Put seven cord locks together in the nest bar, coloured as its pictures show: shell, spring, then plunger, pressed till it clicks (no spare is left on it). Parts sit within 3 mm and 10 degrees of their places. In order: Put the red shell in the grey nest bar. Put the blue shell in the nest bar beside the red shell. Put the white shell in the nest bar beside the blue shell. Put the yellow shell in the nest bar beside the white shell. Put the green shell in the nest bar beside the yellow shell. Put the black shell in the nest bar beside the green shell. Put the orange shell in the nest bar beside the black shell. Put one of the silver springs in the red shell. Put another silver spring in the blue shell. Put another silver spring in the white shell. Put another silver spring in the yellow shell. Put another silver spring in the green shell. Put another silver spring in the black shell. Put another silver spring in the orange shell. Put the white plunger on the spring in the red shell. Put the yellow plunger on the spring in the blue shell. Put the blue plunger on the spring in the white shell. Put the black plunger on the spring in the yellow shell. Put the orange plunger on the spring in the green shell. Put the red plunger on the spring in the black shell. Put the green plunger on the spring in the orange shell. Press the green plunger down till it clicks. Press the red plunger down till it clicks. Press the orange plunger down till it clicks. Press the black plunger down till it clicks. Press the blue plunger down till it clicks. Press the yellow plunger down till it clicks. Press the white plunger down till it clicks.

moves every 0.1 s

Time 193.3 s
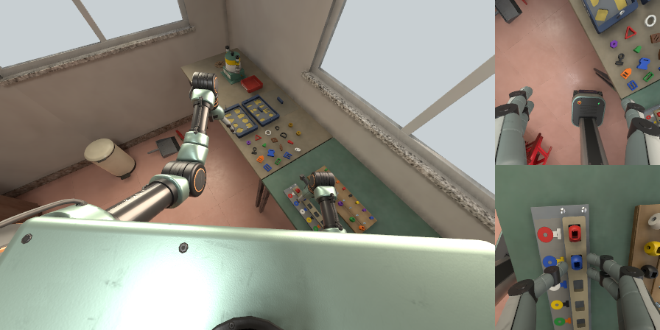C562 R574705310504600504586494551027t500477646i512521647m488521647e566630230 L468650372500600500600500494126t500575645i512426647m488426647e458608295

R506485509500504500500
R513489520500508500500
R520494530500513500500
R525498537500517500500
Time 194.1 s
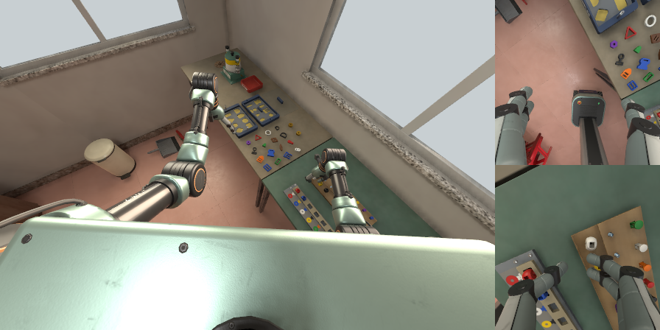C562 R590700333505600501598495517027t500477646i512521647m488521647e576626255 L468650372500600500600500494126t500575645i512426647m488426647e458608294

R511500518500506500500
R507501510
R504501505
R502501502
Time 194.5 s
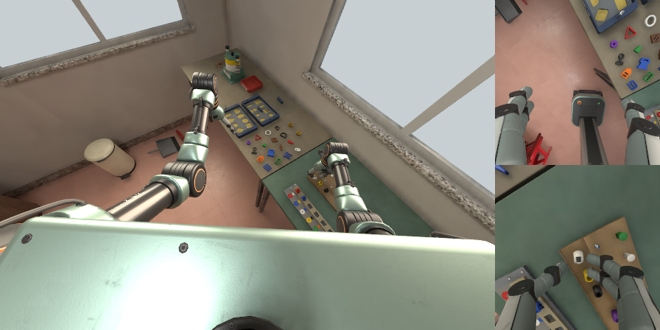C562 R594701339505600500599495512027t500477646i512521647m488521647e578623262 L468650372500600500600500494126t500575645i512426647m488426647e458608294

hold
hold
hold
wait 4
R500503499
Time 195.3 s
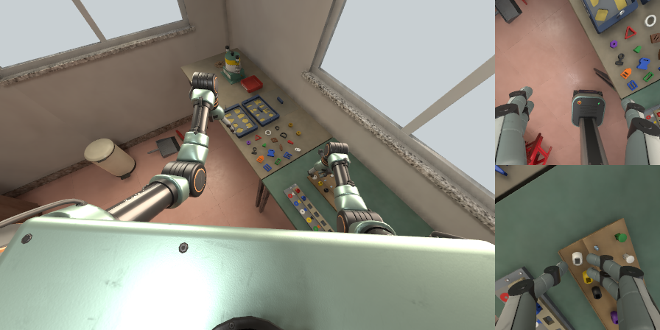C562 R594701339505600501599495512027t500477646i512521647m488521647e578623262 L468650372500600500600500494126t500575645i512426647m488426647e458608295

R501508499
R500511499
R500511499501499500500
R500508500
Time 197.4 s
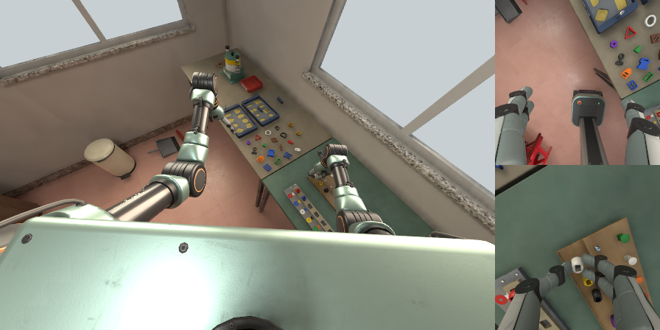C562 R594702338505600501599494515012t500485645i512514647m488514646e578623262 L468650372500600500600500494126t500575645i512426647m488426647e458608294

R490484469500490500500
R486491456500486500500
R483497449500483500500
R481499446499482500500
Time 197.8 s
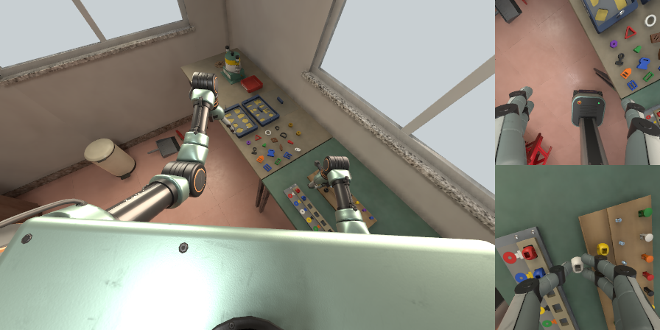C562 R588699320505600503593494535011t500485645i512514647m488514646e577628243 L468650372500600500600500494126t500575645i512426647m488426647e458608295

R482500448499483500500
R484500455500486500500
R487501464500490500500
R491501474500495501500
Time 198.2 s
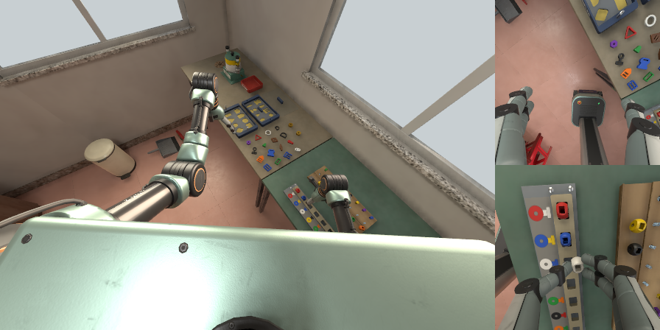C562 R582700305505600503586494550011t500485645i512514647m488514646e575629224 L468650372500600500600500494126t500575645i512426647m488426647e458608295

R494501483
R497501491
R498501496499500500500
hold
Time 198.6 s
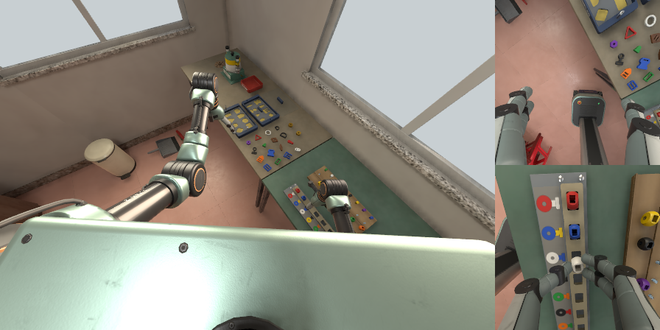C562 R580700300504600503585495552011t500485645i512514647m488514646e574628220 L468650372500600500600500494126t500575645i512426647m488426647e458608295

R500499499
hold
hold
hold
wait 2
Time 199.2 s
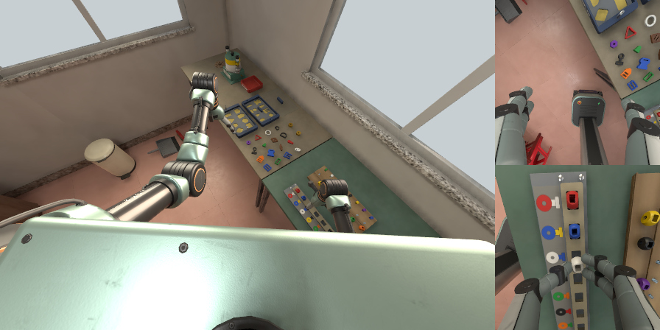C562 R581700300504600502585495552011t500485645i512514647m488514646e574628220 L468650372500600500600500494126t500575645i512426647m488426647e458608295

R499504499501501499500
R499508499501502499500
R499511499500503499500
R499510500500503499500
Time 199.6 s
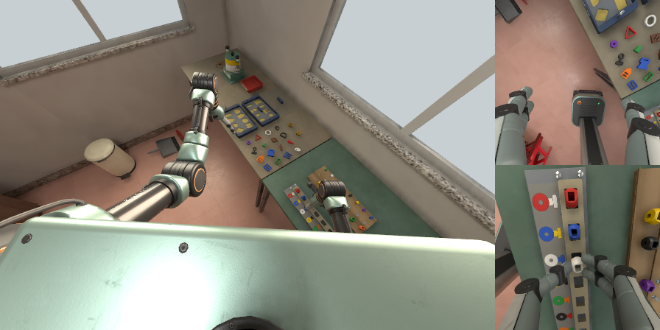C562 R580703300505600503587494549011t500485645i512514647m488514646e573628220 L468650372500600500600500494126t500575645i512426647m488426647e458608295

R499507499
R500504499501501500500
hold
hold
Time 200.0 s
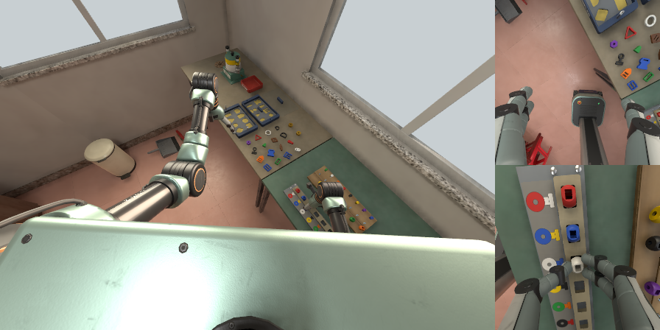C562 R580706300506600503588494548011t500485645i512514647m488514646e572629221 L468650372500600500600500494126t500575645i512426647m488426647e458608295

hold
Rt500502499i500498499m500498499
Rt500499500i500499500m500499500
Rt500498500i500502500m500502500
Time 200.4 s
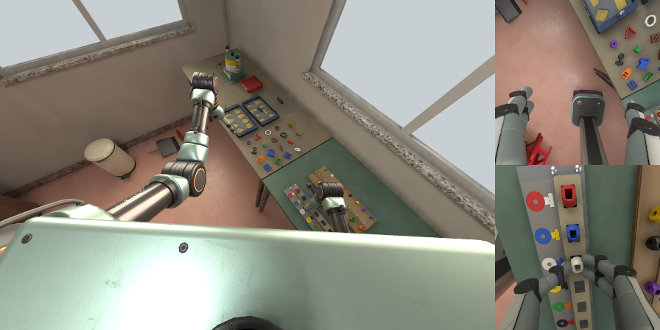C562 R580706300506600503588493548013t500484645i512514647m488514646e572629221 L468650372500600500600500494126t500575645i512426647m488426647e458608295

Rt500497500i500503500m500503500
Rt500497500i500505500m500505500
Rt500495500i500507500m500506500
hold
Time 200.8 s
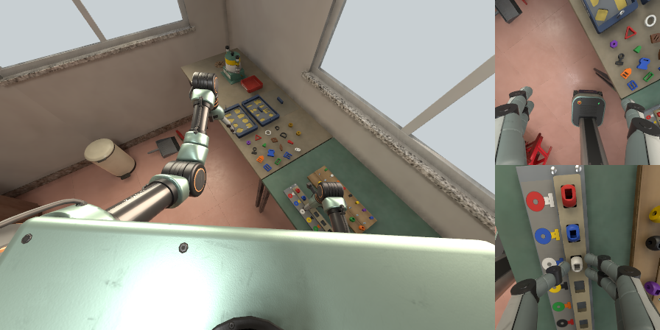C562 R580706300506600503588493548022t500480645i512519647m488519646e572629221 L468650372500600500600500494126t500575645i512426647m488426647e458608295

hold
Ri500501500
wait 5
R499496499
R499490499
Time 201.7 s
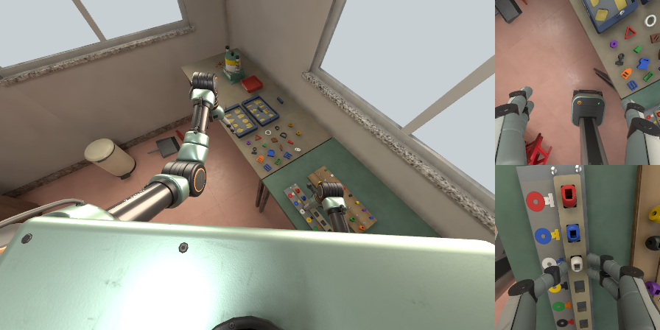C562 R580705300506600503588493548026t500478645i512522647m488521646e572629221 L468650372500600500600500494126t500575645i512426647m488426647e458608295

R502486502500501500500
R506485509500502500500
R513489520500504500500
R519494531500507500500
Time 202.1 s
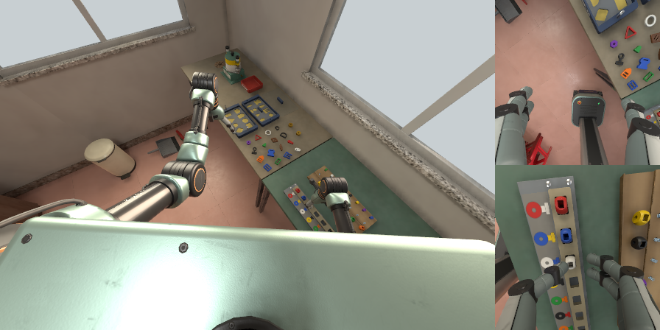C562 R583700304506600503589493545026t500478645i512522647m488521646e576629224 L468650372500600500600500494126t500575645i512426647m488426647e458608295

R524498539500509500500
R527499542500509501500
R526499540500509501500
R522499534500508500500
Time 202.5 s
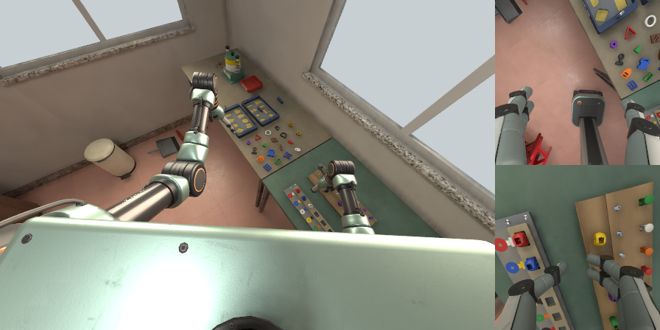C562 R594700321505600502594495533026t500478645i512522647m488521646e582627241 L468650372500600500600500494126t500575645i512426647m488426647e458608295

R516500525500506500500
R511500518
R506501510
R503501505
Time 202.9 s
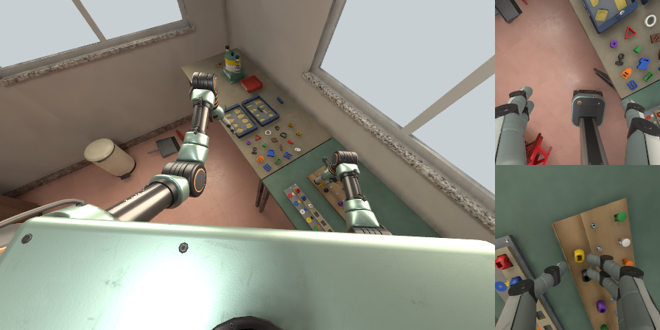C562 R599701329505600501596495528026t500478645i512522647m488521646e583625251 L468650372500600500600500494126t500575645i512426647m488426647e458608294

hold
R500500500
hold
hold
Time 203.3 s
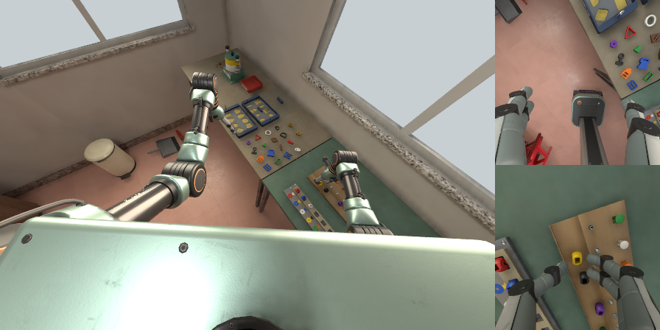C562 R600701330505600501596495528026t500478645i512522647m488521646e583625252 L468650372500600500600500494126t500575645i512426647m488426647e458608295

hold
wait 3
R500503499
R501508499500499500500
R500511500
